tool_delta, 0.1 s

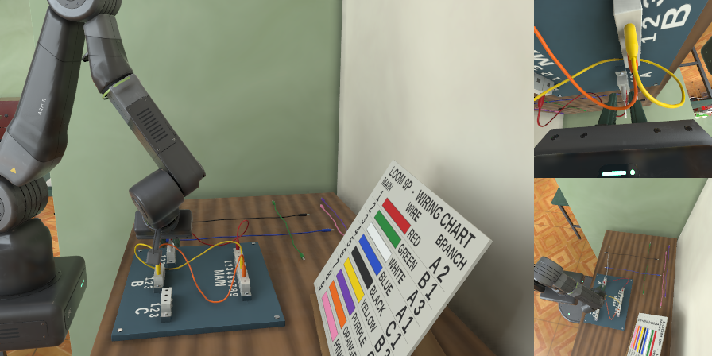R -217 408 1024, -6 68 73, -100 -1 -7, 19. Base. Camera 479, 0 25 97, 100 1 0

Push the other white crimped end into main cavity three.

R483504480510499520500 B500500500
